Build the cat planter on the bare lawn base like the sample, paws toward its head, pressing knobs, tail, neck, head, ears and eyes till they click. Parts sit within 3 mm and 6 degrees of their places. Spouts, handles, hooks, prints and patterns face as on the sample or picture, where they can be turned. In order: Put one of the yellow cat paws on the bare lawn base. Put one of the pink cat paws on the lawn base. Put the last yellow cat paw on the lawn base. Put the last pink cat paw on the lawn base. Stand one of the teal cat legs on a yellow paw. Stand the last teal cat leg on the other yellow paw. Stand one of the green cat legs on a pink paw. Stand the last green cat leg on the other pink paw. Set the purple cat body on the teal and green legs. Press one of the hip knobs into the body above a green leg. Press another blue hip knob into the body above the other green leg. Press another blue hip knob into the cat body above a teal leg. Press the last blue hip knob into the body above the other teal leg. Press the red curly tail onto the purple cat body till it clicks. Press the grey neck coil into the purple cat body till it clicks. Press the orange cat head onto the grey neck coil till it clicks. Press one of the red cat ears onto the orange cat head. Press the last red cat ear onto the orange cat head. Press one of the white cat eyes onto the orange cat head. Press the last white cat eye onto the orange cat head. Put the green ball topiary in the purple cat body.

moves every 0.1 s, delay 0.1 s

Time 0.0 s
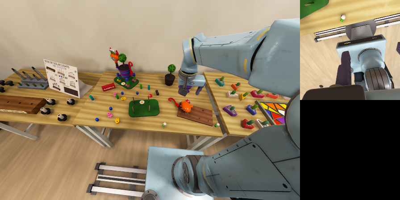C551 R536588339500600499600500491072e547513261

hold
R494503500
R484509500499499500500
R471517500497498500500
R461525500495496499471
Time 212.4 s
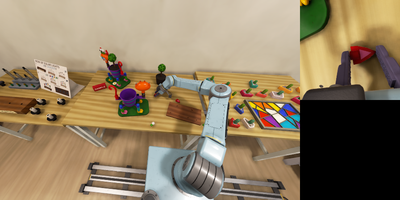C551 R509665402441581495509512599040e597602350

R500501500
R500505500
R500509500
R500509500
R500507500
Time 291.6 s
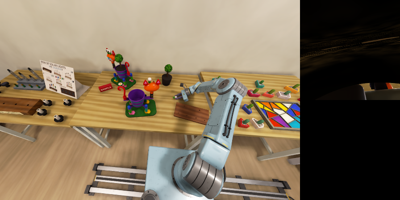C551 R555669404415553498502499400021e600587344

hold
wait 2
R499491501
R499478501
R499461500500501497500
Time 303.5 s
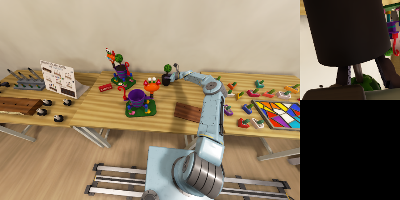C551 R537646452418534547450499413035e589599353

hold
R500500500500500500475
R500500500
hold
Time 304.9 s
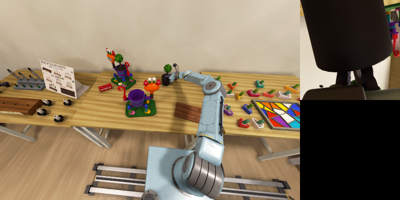C551 R536645452418534547450499413013e589598353

R498465497509494490500
R498468497511492488500
R498475497511492487500
R498482497511492487500
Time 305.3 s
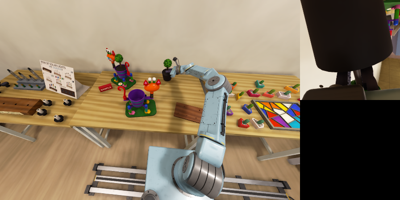C551 R536631451419539545458515411013e587587351

R498484497511492487500
R498484497510491487500
R498485497510491487500
R498484497510491487500
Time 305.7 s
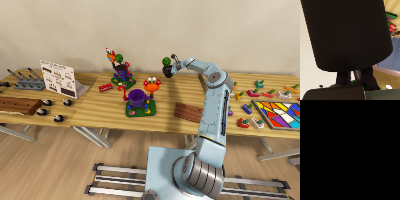C551 R535623450422547542474537411013e584580350

R498485497510492487500
R498485496510491487500
R498485496510491486500
R498485496510491486500
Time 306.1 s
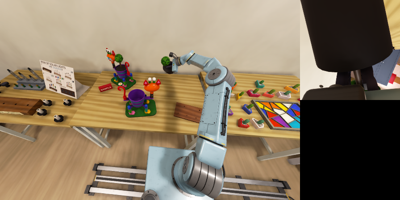C551 R534617448427556540495554416013e581573348

R497485495509491487500
R496485494508490487500
R496485494508490486500
R496485494509490486500
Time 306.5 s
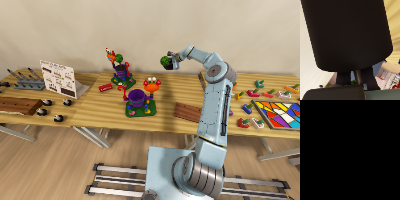C551 R532611446434564538519564425013e577567346

R496486494509490486500
R495486493508490486500
R495487492507490486500
R495487492507489487500
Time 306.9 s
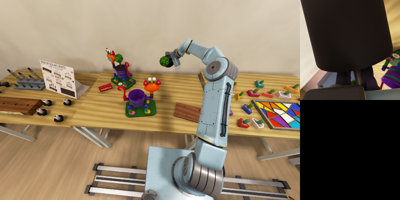C551 R531605443442573538543566439013e572560343

R494487492507489487500e492488494
R494488491506489486500e491488494
R494488491506489486500e490487493
R493489490506489486500e489487493
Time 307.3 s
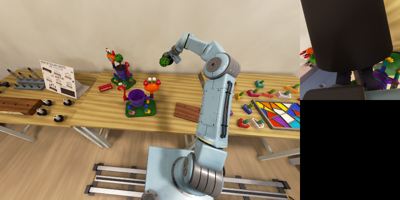C551 R528599440452579537565561455013e568554341

R492490490505488486500
R492490489505488486500
R492491490505488486500
R492492488504489486500
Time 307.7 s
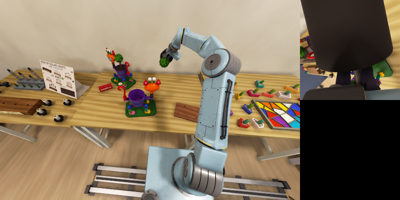C551 R525595435463585536583548473013e563549337

R492492489504488486500
R491492488504488486500
R492494488504488486500
R491494488503488486500
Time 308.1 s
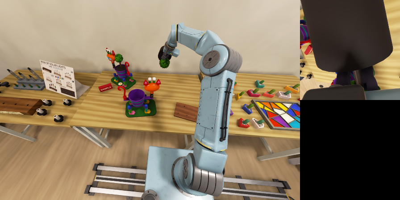C551 R521592430474590536595530492013e558544333

R492495488502488486500
R491495488503487486500
R491495487503487486500
R491495488502488486500
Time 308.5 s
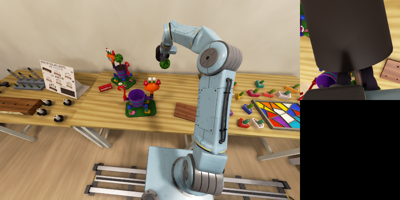C551 R518590425487592537599510512013e553539329

R491496488501488486500
R491496488501487486500
R491496487502487486500
R490497487502487486500
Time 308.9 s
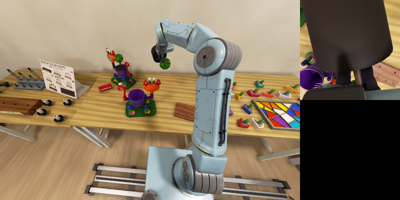C551 R514588420499593538595489531013e548536326

R490497488501487486500
R490497488501487486500
R491498488501488486500
R491498487501488486500
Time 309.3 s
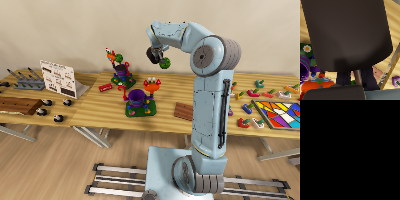C551 R510587414510591541582469548013e543533321

R490498488500488486500
R490497488500487486500
R490498488500487486500
R491499488500488486500
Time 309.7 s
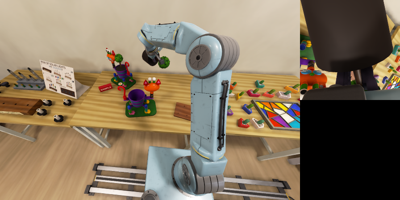C551 R505586409521587545563453562013e538530318

R490499488500488486500
R490499488500488486500
R490499488500487486500
R490499488500487486500
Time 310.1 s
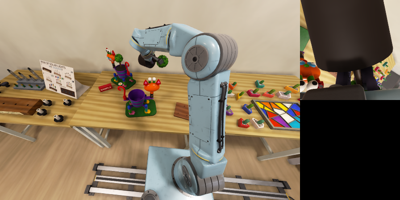C551 R501586404530581550539442571013e534529314

R491499488500488486500
R490499488499488486500
R490500489499488486500
R490500489500488486500e495498495
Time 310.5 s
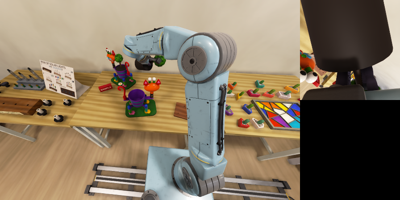C551 R497586398537573557508437577013e529527309

R490500489500489487500
R494499493500493492500
R498499498500498497500
R501500500
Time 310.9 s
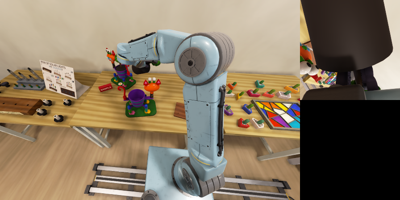C551 R493586394540567562488437577013e528526308

hold
R499500499500499499500
R495500495500495494500
R491500490500490489500
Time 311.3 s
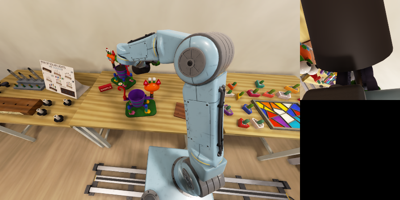C551 R493586394541567562487437577013e528526308

R490500488500488486500
R490501489500488485500
R489502489499488485500
R489502488499489485500
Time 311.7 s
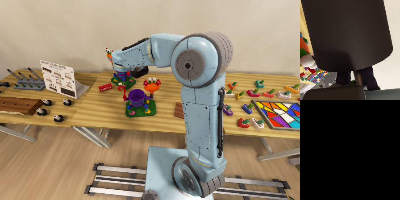C551 R489586390542559569462442572013e525526305

R490502488500489485500
R489502489500489485500
R489503489500489485500
R489504489500489485500
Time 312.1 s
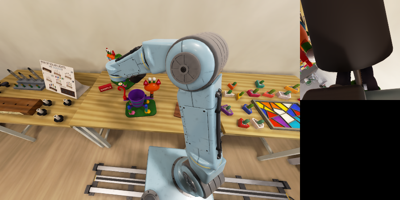C551 R485587385542549576439454564013e522525302

R490504489500489486500
R490505489499488485500
R489506489499489485500
R489509488499489485500
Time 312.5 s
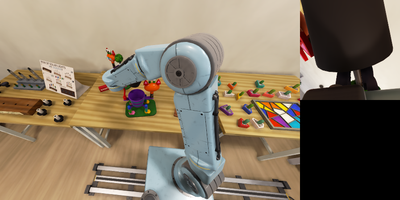C551 R480589380539540583420470552013e519525300

R490514487499489485500
R492518488498490485500
R496521491497493488500
R501520495497496492500
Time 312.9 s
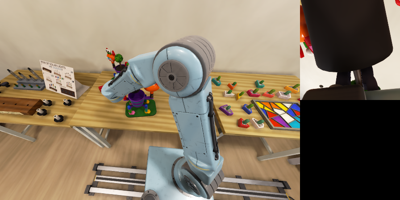C551 R476595375533534588408491538013e515526299

R502513497498498496500
R501504499
hold
hold
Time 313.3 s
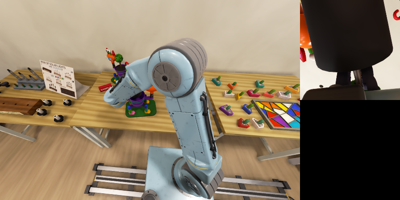C551 R476601373532534589406500534013e513527300

hold
hold
R500506503498500500500
R500512506497500500500
R501513505
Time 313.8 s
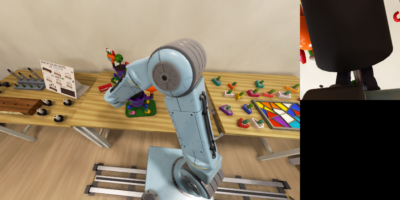C551 R476602374532535588406500534013e513528301

R500510501499500500500
R500510499
R500513500
R500520500e493510513
